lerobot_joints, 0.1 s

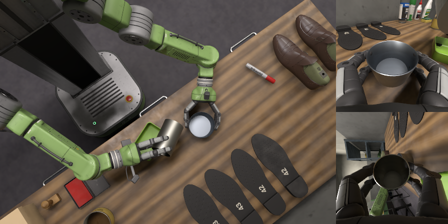R joints -17 -22 67 29 97 -59 95, 510 138 948, 32 90 -28, -3 -29 -96, 61, tips 19 -40 146, 18 37 146, -18 39 146, -18 -40 146. L joints 44 1 31 27 105 -92 -1, 528 302 834, 73 -62 -29, -64 -77 0, 91, tips 18 55 146, 18 -53 146, -18 -51 146, -18 51 146. Torso joints 800. Camera 529 149 1887, -11 7 -99, 59 81 0
{"right_j1.pos": -17.3, "right_j2.pos": -22.5, "right_j3.pos": 67.3, "right_j4.pos": 29.5, "right_j5.pos": 97.4, "right_j6.pos": -59.3, "right_j7.pos": 94.7, "right_grip.pos": 48, "right_thumb_x.pos": 18.6, "right_thumb_y.pos": -39.7, "right_thumb_z.pos": 146.4, "right_index_x.pos": 18.4, "right_index_y.pos": 37.4, "right_index_z.pos": 146.3, "right_middle_x.pos": -18.4, "right_middle_y.pos": 38.9, "right_middle_z.pos": 146.3, "right_ring_x.pos": -18.4, "right_ring_y.pos": -39.9, "right_ring_z.pos": 146.4, "left_j1.pos": 44.5, "left_j2.pos": 1.2, "left_j3.pos": 31.2, "left_j4.pos": 27.0, "left_j5.pos": 105.0, "left_j6.pos": -91.7, "left_j7.pos": -0.9, "left_grip.pos": 72, "left_thumb_x.pos": 18.5, "left_thumb_y.pos": 54.5, "left_thumb_z.pos": 146.4, "left_index_x.pos": 18.4, "left_index_y.pos": -52.5, "left_index_z.pos": 146.4, "left_middle_x.pos": -18.4, "left_middle_y.pos": -51.2, "left_middle_z.pos": 146.5, "left_ring_x.pos": -18.4, "left_ring_y.pos": 51.4, "left_ring_z.pos": 146.5, "t1.pos": 800.3}

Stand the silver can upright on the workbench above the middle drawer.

{"right_j1.pos": -17.0, "right_j2.pos": -16.1, "right_j3.pos": 65.4, "right_j4.pos": 30.5, "right_j5.pos": 83.7, "right_j6.pos": -61.1, "right_j7.pos": 81.9, "right_grip.pos": 37, "right_thumb_x.pos": 18.4, "right_thumb_y.pos": -29.6, "right_thumb_z.pos": 144.7, "right_index_x.pos": 18.4, "right_index_y.pos": 21.6, "right_index_z.pos": 143.4, "right_middle_x.pos": -18.4, "right_middle_y.pos": 22.9, "right_middle_z.pos": 143.8, "right_ring_x.pos": -18.4, "right_ring_y.pos": -23.6, "right_ring_z.pos": 143.7, "left_j1.pos": 44.5, "left_j2.pos": 1.3, "left_j3.pos": 31.1, "left_j4.pos": 27.0, "left_j5.pos": 105.1, "left_j6.pos": -91.8, "left_j7.pos": -0.9, "left_grip.pos": 60, "left_thumb_x.pos": 18.4, "left_thumb_y.pos": 43.9, "left_thumb_z.pos": 146.7, "left_index_x.pos": 18.4, "left_index_y.pos": -35.4, "left_index_z.pos": 146.5, "left_middle_x.pos": -18.4, "left_middle_y.pos": -34.9, "left_middle_z.pos": 146.5, "left_ring_x.pos": -18.4, "left_ring_y.pos": 35.8, "left_ring_z.pos": 146.6, "t1.pos": 800.3}
